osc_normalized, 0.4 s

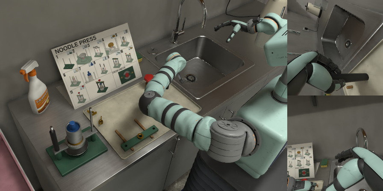R 397 -274 344, 34 73 -60, 92 -40 3, 81, tips 13 -10 103, 18 89 104, 3 90 105. L 522 -112 102, 40 7 -91, -17 99 0, 13, tips 13 -26 104, 18 -50 105, 4 -52 105. Base. Camera -88 760 996, 47 -53 -71, -69 -72 8

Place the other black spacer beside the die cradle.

[0.000, 0.000, 0.000, 0.000, 0.000, 0.000, -1.00, 0.000, 0.000, 0.000, 0.000, 0.000, 0.000, 0.000, 0.000, 0.000, -0.001, 0.003, 0.034, 0.000, 0.000, 0.000, 1.00, 0.000, 0.006, 0.001, 0.000, -0.008, -0.003, 0.000, 0.000, 0.000, 0.000, 0.000, 0.000]
